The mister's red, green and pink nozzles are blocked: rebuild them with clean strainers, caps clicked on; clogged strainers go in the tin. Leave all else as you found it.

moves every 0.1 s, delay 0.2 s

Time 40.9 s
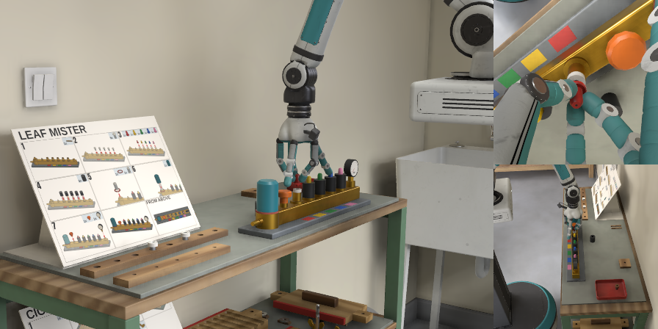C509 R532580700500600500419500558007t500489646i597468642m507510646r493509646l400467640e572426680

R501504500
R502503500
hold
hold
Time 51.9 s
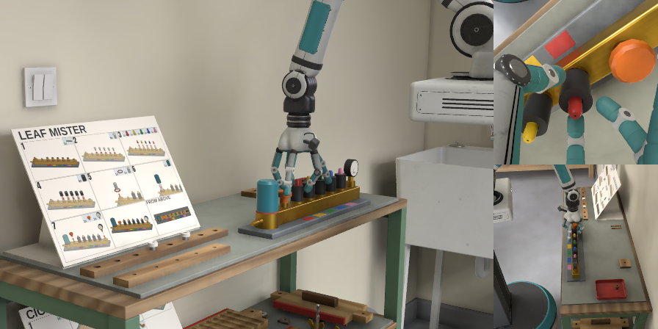C509 R532582700500600500419500558043t500470646i601467638m518524646r482524647l395466636e571427680

R517476521i507497494
R526486533l496499496
R530497539i504499497
R530505537l497499497
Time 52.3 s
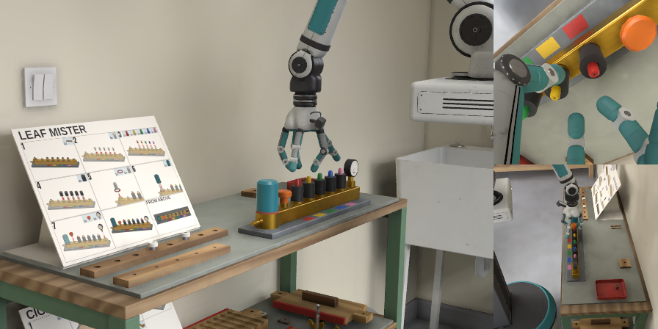C509 R539572709500600500419500558043t500470647i611464631m518524647r483524647l390464632e581420682

R524507528
R516505518
R508502509
R503500503
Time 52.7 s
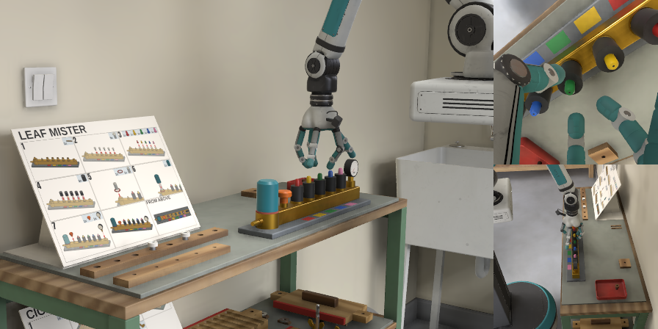C509 R549574721500600499419500558043t500470647i612464630m518524647r483524646l388464629e585421690

hold
hold
R499514501
R497527502
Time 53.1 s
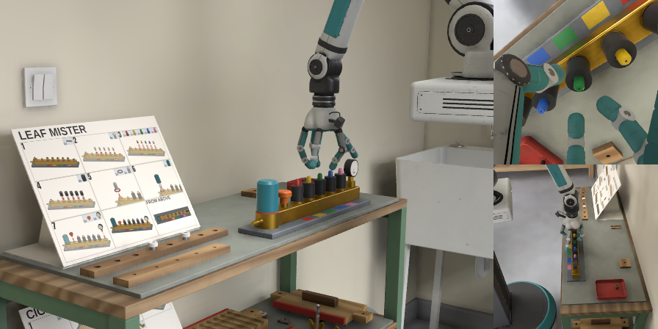C509 R549575722500600500419500558043t500470647i611464631m518524647r483524646l388464629e585421690

R497530501
R500524500
R502513499
R502504500
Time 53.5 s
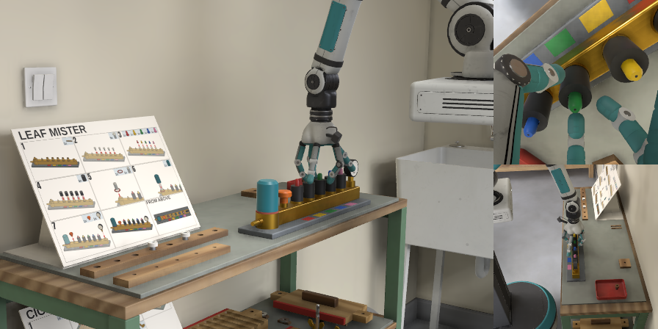C509 R548587723500600500419500558043t500470647i611464631m518524647r483524646l388464629e578430696

R501500500
hold
hold
Rt500502500m499498500r501499500
Rt500505500m497496500r503496500
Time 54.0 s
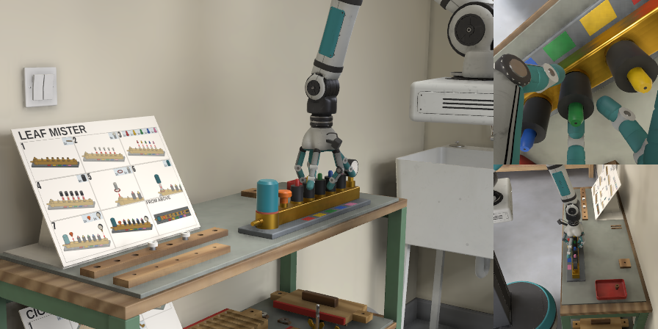C509 R548587723500600500419500558042t500471647i611464631m517524647r483524646l388464629e578431696

Rt500508500m495493500r504493500
Rt500510500m493491500r506491500
Rt500503499m498497499r502497499
Rt500513493i499500501m493491494r506491494l503501503
Rt500524484i497501503m487483486r512483487l506502505
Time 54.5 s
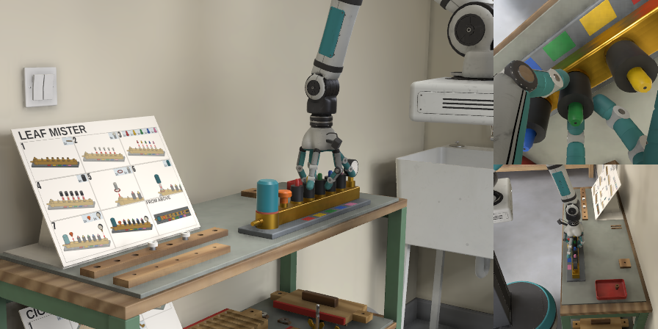C509 R548587723500600500419500558028t500478647i611464631m513518648r487518647l388464629e578431696

Rt500529479i494502505m483478482r516478483l506502505
R501497500t500528480i492502506r515480484l506502505
R501493500i493502505m484478483r516479484l506502505
R501487500t500528481i494502505l506502505
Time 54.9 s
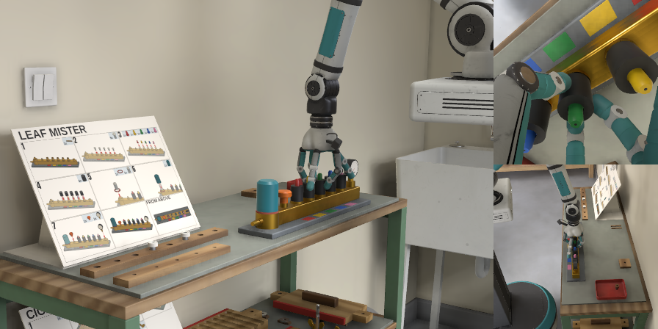C509 R549588723500600500419500558025t500480645i606466636m512517646r487517645l394466635e578431696

R501478499i494502504l506502504
R501471500t500527482i494502504l506502504
R499468502i496501502m483479483l505502503
R495471504i496501502l506502503
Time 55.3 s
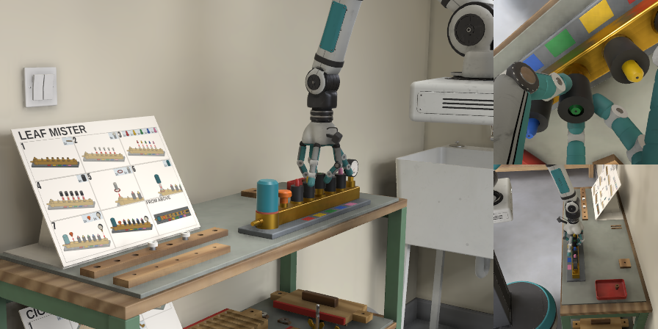C509 R548580723500600500419500558025t500480645i599468640m513516646r488518645l400468640e582425692

R486480510
R478491517i496502502l505501502
R474508520i496502502m482479483l505501502
R473522521
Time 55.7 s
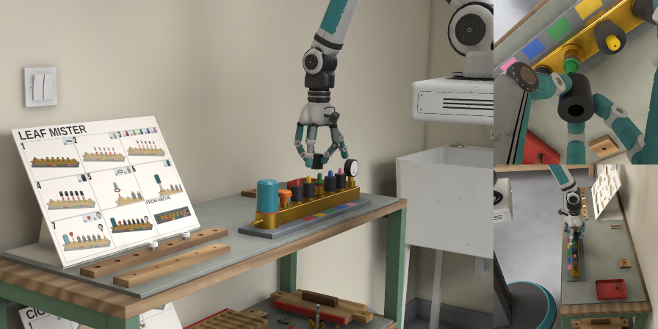C509 R542570727500600500419500558025t500480645i594469643m513516646r488518645l407470643e584422690

R474533520i497501502
R478538517
R483537513
R488533509
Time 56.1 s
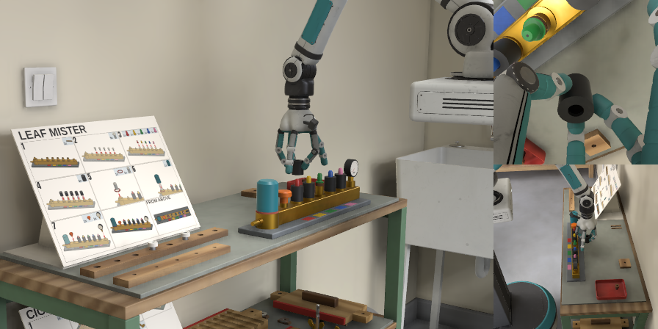C509 R532581735501600499419501558025t500480645i591471645m513516646r488517645l411471645e574436698

R492531506i500500499
R496529504
R498521502
R500512500
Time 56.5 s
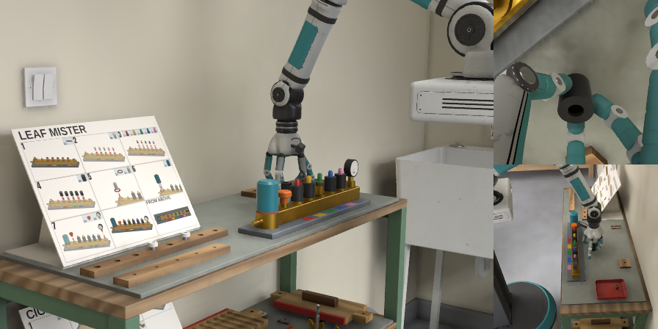C509 R526596739501600500419501558025t500480645i589471645m513516646r488517645l411471645e567449703

R501505499
hold
R501499500
hold
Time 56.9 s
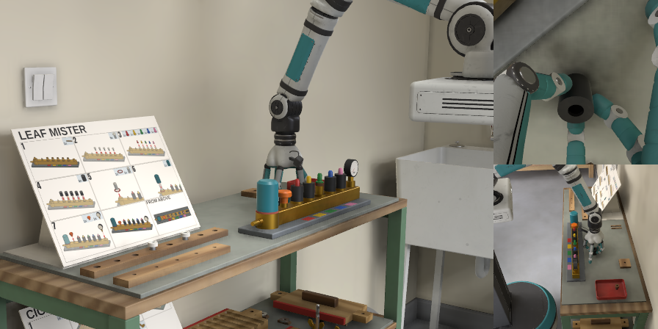C509 R526602739500600500419500558025t500480645i590471644m513516646r488517645l411471645e566452704

Rt500521488i499500501m486484488r513483489
R501498500t500507497i499500500m495494497r505494497
Rt500499500i500500499m501500500r500500499
Ri501500500r500501500
Rt500500499i501500500m500501499
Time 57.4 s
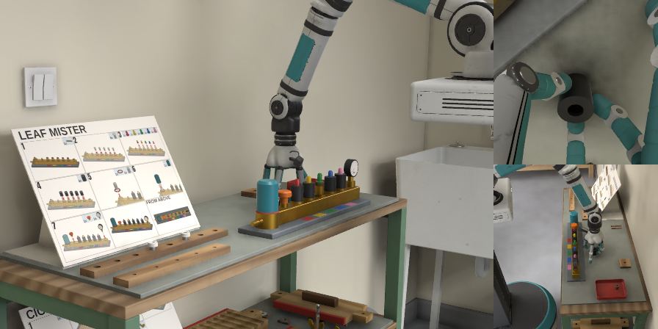C509 R526601739500600500419500558026t500479646i589471645m513517646r487518646l411471645e567451704

Rt500500499r500501500
Rt500499499i501500499m500502499r499501499l498500499
R501498500m501502500
R501495500t500499500r499501500
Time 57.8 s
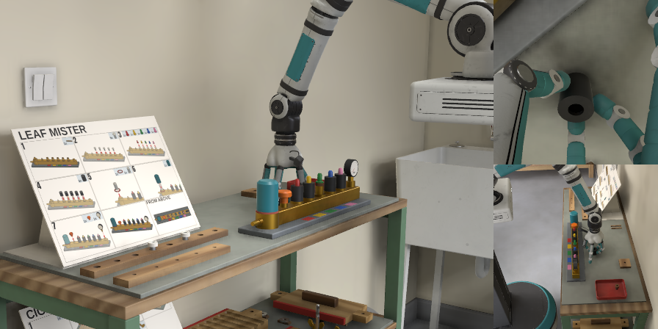C509 R526601739500600500419500558030t500477645i590471644m514519646r486520646l411471645e567451704

R501486500
R502476499t500499501i509497495r499501501l490497495
R508465494t500498502i516494491m501501501l488496493
R516458489500501500500t500498502i516495490r499501501l485495490
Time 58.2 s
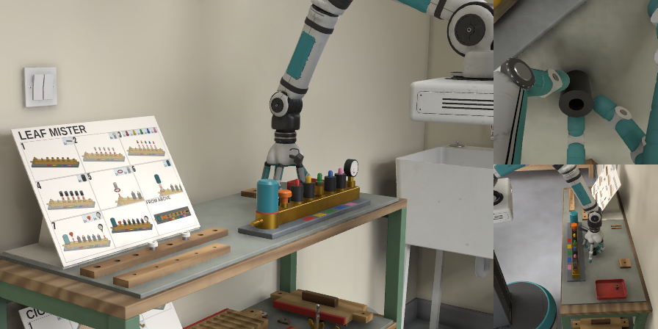C509 R526596739500600500419500558033t500476645i593470643m515520646r486521646l407470643e568447703

R524457483t500498501i511496492m501501501l488496491
R529462479i505498495m500501500l491497493
R532472476i504499497l494498495
R533484476i504499496
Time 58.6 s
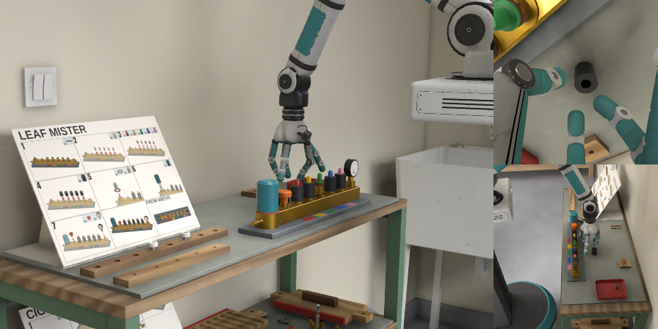C509 R536578732499600501419499559036t500474647i608465634m516521647r485521647l391465632e578430695

R528500480l498499498
R521512485i503499497
R512518492
R505517497
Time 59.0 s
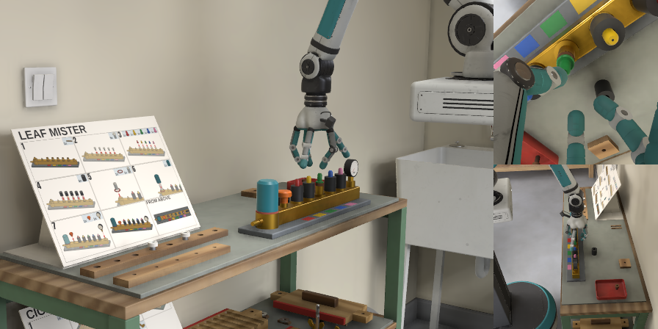C509 R547576724500600500419499559036t500474647i611464631m516521647r485521647l388464630e583424692

R501510500
hold
R501500500
hold
